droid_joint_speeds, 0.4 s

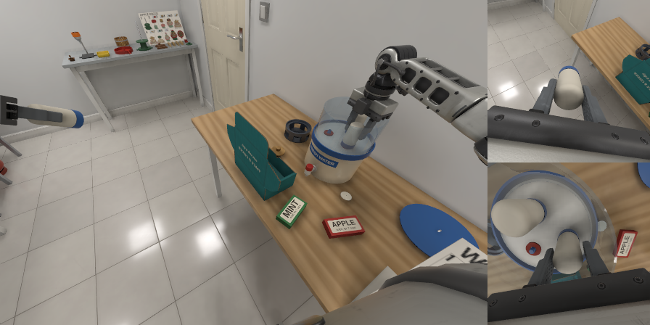R joints 61 64 -51 67 -106 97 82, 470 -508 220, 0 0 -100, -99 -11 0, 47. L joints 58 61 -39 100 -102 64 -1, 567 287 364, 66 -37 -65, -50 -87 0, 41. Torso joints 484. Base. Camera 117 -23 577, 66 -20 -73, -29 -96 0

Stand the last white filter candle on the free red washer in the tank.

[0.05, 0.03, -0.10, 0.01, 0.05, -0.04, -2.07, 0.58, 0.00, 0.00, 0.00, 0.00, 0.00, 0.00, 0.00, 0.72, 0.000, 0.000, 0.000, 0.000]
